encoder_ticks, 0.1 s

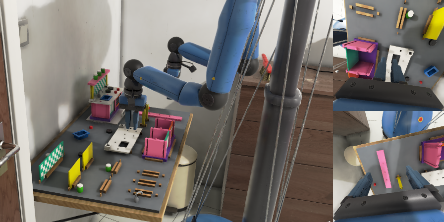R joints 10 -17 119 0 -102 -10, 327 -259 916, 0 0 -100, 0 100 0, 94. L joints -20 1 99 0 -100 -68, 418 89 896, 0 -1 -100, 100 2 0, 18. Torso joints 801. Base. Camera 76 1354 1536, 15 -90 -40, -98 -20 7
2162,1860,3402,2048,882,1934,94,1817,2056,3174,2052,915,1271,18,801,0,0,2048

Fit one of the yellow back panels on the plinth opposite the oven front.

2161,1860,3402,2048,882,1935,94,1900,2102,3115,2047,929,1187,18,801,0,0,2048
